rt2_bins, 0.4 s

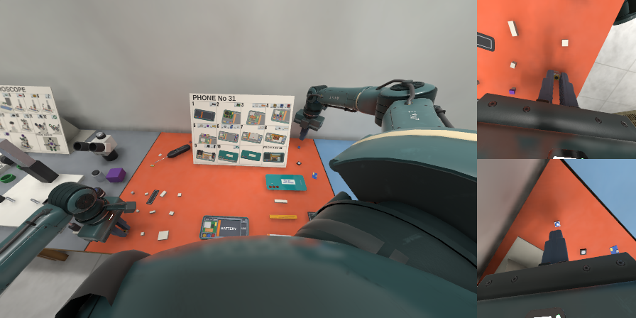R 417 -634 70, -1 -1 -100, -97 -24 1, 0. L 454 156 26, -1 -1 -100, -79 61 0, 12. Base. Head -34 47. Camera 95 -45 557, 56 -39 -73, -56 -83 0

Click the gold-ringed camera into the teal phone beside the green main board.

0 128 128 128 128 128 128 255 104 95 149 128 128 128 232 128 128 128 128 128
